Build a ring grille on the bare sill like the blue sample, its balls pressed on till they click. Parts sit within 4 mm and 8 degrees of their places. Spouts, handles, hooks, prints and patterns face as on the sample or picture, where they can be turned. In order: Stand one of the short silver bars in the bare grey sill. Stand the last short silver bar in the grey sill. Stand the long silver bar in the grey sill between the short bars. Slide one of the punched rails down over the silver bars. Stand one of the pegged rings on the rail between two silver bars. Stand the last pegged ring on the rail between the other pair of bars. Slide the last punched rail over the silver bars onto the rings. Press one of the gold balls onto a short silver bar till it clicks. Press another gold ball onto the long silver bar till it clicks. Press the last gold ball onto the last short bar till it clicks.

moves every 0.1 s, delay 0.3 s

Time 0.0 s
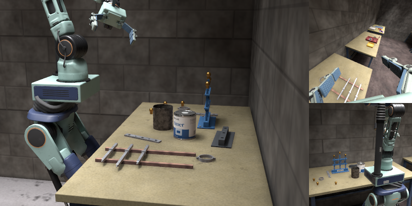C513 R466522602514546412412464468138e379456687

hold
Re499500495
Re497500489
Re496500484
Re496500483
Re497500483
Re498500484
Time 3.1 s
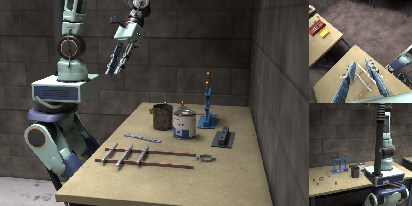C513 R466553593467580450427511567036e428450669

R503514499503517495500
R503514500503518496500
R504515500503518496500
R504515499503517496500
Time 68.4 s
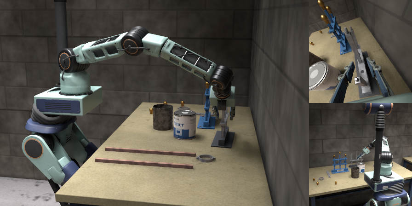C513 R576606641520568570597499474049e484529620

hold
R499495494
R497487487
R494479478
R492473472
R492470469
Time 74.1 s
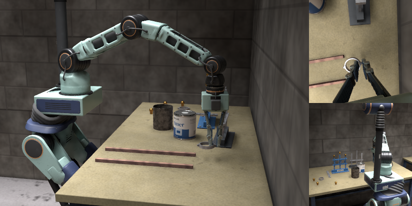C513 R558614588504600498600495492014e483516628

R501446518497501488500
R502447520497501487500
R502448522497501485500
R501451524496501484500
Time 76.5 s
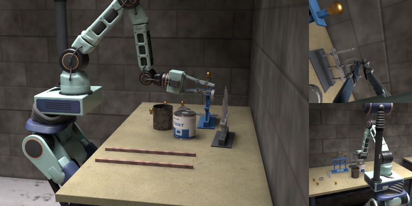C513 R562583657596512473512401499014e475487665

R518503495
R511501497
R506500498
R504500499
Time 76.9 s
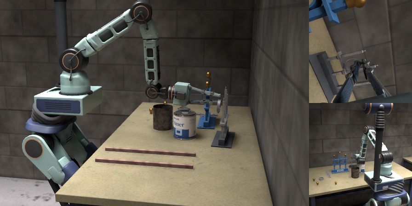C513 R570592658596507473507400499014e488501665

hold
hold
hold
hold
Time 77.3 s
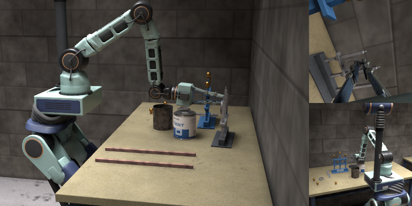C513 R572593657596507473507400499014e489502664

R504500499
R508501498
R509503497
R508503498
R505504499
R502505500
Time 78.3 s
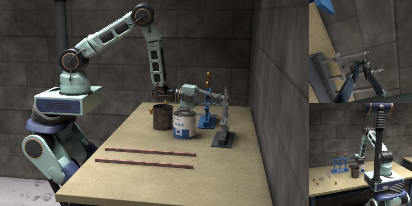C513 R576595656596508473508400499014e490505664

hold
hold
hold
R500500500500500500516
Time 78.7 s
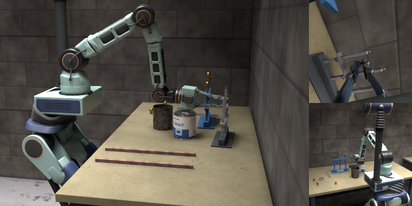C513 R577596656596507473507400499014e491506664

hold
hold
hold
R497500501
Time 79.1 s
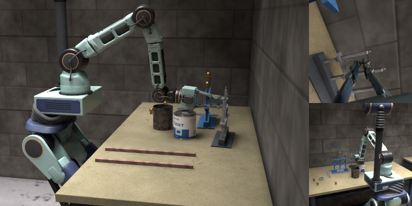C513 R577596656596507473507400499021e491506664

R492499502
R484498504
R476498506
R476498507
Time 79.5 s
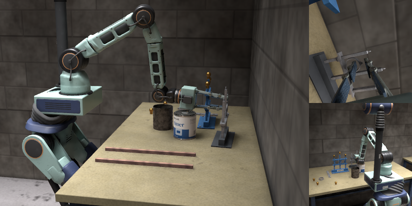C513 R576596656596507473508400499030e491506664

R481498506
R489499503
hold
hold
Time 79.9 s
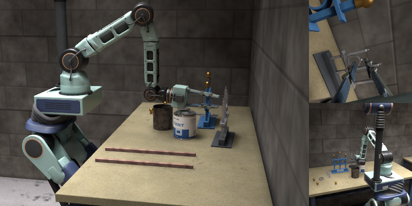C513 R566595659596508473508400499030e490504665

hold
R500493503
R499484508501499502500e487481507
R498471516502499504500e473465509
R497461522502499505500
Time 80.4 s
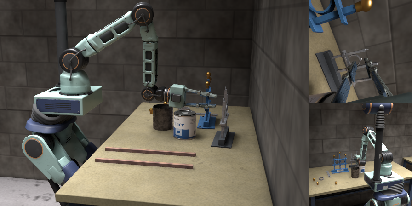C513 R564595659596507473507400499030e490504665

R497456527502498507500
R497456530503498508500
R497457532503498508500
R496459535503498509503
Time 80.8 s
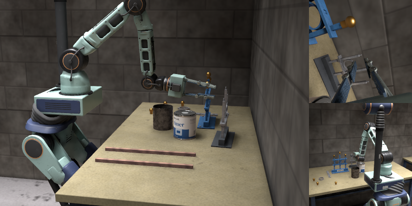C513 R563583666596513475512401497030e479490669

R496464539504498511500
R496470542504497512500
R495476547504497514500
R494482551504497515500
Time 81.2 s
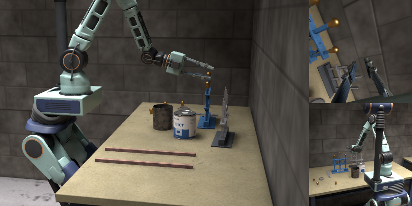C513 R562564680594526478525403494030e455472673

R494491553504497516500
R494500554504497518500
R494507552503497519500
R494511551503497519500
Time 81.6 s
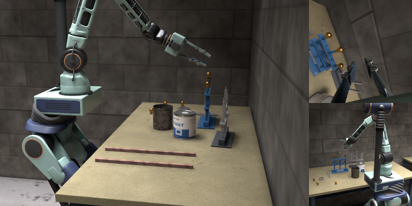C513 R560553700588545484544411489033e439466677

R494516549503498518500
R494520548503498518500
R494525546503498519500
R494530543502497518500
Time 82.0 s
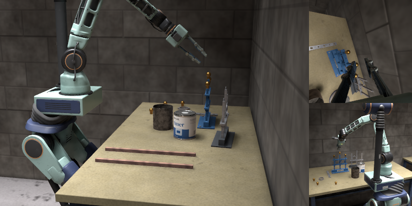C513 R558554721575566490564425487033e445469681

R494535541502497517500
R495539539502498516500
R496542536501499515500
R496544532501499514500
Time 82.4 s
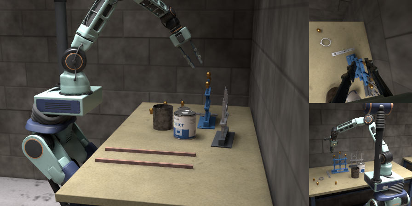C513 R555565744551586495585449487033e463478686

R496545529501498513500
R496546527501498513500
R497547526501499512500
R497548524501499510500
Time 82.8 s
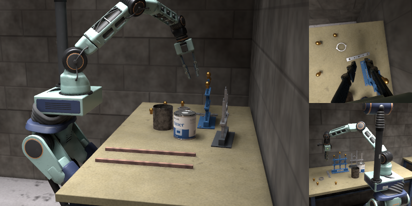C513 R553583760529596498595471488033e479495695

R497547522501499509500
R498544519501499508500
R499535512501500506500
R500524507
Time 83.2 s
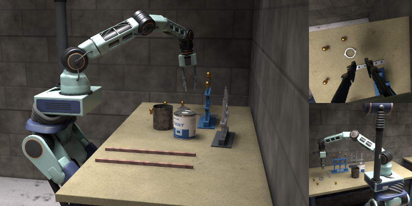C513 R552604771510599499599490490033e489517706

R500514503
R500507501500500500500
hold
hold
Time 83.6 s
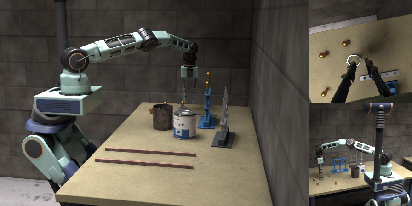C513 R551620777500600500600500490033e492534714

hold
hold
R500506500
R500512500
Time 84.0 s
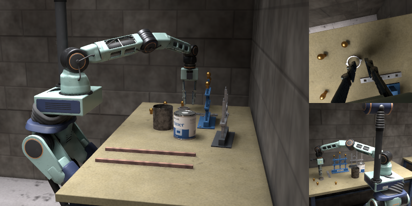C513 R551621777500600500600500490033e492535715

R500516500
R501516500
R501512500
R500507500
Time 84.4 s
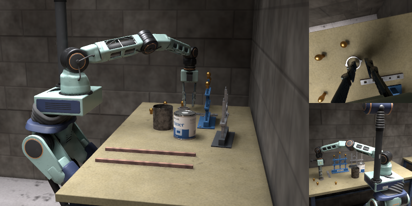C513 R551625777500600500600500490033e492537715

R500502500
R500501500
hold
R500500500500500500467
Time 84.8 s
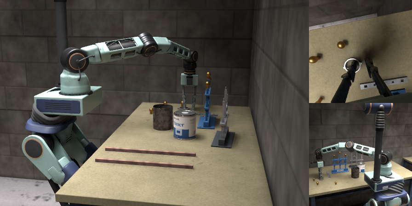C513 R551629777500600500600500490033e492540715

hold
hold
hold
hold
hold
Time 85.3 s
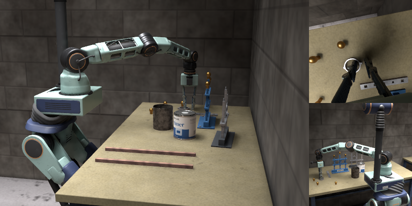C513 R551630777500600500600500490024e492540715

hold
hold
R500495500
R500488500
R500478500
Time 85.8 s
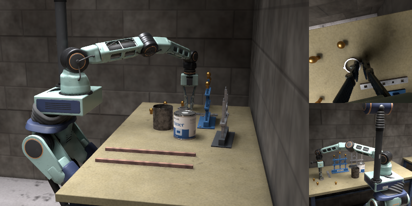C513 R551630777500600500600500490014e492540715

R499473500
R499477500
R500484500
hold
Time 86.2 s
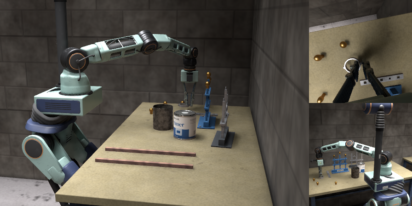C513 R551623777501600500600499490014e492537714

R500497500
hold
hold
hold
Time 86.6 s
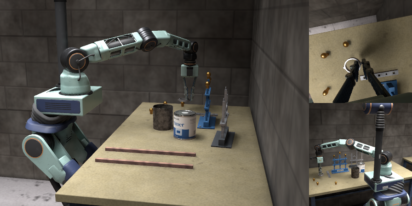C513 R551617777500600500600500490014e492534714

B497496500
B491489500
B485481500
B480475500
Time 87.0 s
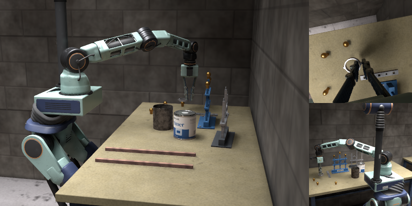C513 R551617777500600500600500490014e492533714

B478471500
B476469500
B476469500
B478472501
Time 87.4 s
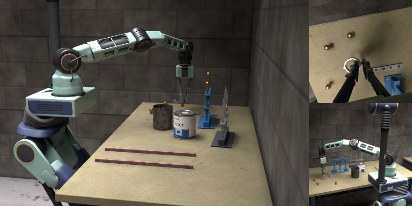C513 R542617770500600500600500490014e484534708

B482477501
B487483500
B493490500
hold
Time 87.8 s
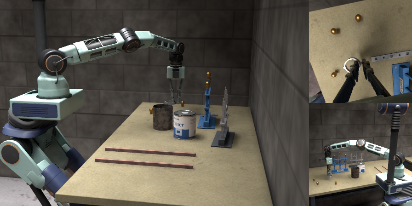C513 R530617759500600500600500490014e472533697

hold
hold
hold
hold
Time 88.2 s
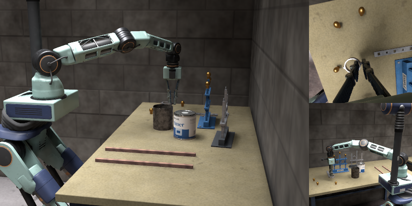C513 R527617756501600500600499490014e467533692

R501494495499500498500
R503486489499501496500
R506475480499501493500
R508468472498501491500
R510463466497501488500
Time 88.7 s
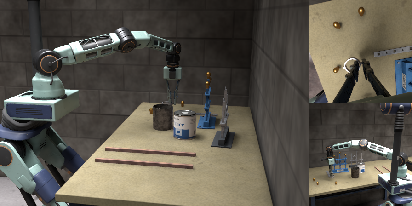C513 R527616755502600499600498490014e467532692

R510463463496502487500
R510465461496502486500
R511468459496502486500
R513471456496502485500
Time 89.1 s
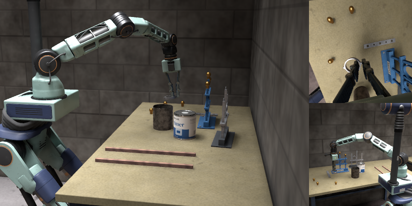C513 R530605746513599497598486489014e465513680

R513475455496502484500
R512478455496502483500
R513481454496502483500
R513484454496502483500
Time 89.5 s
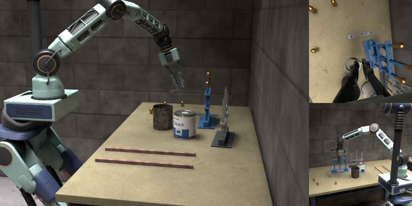C513 R535589726538592490591461488014e456494670

R514487452496502483500
R513488453496502483500
R513490453496502482500
R513493453497502482500
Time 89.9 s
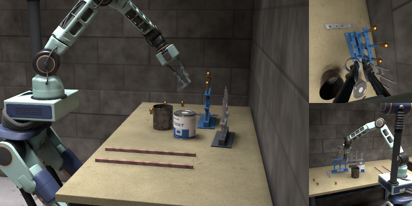C513 R541581705560578484577438488014e444482664

R513496452497502482500
R513500453497502482500
R513504454497501482500
R514509454497501482500
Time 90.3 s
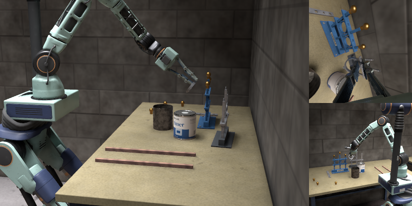C513 R545577687576561479560421490014e437477663

R513515454497501482500
R513521456497500482500
R512524460498500484500
R515523467498500487500
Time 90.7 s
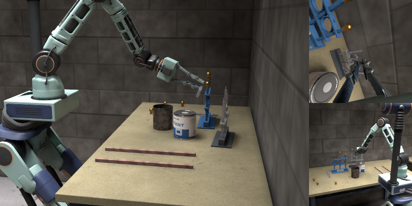C513 R552578663590534474534406494014e445482659

R518519475498500491500
R521513484
R521507491500500499500
R516502496
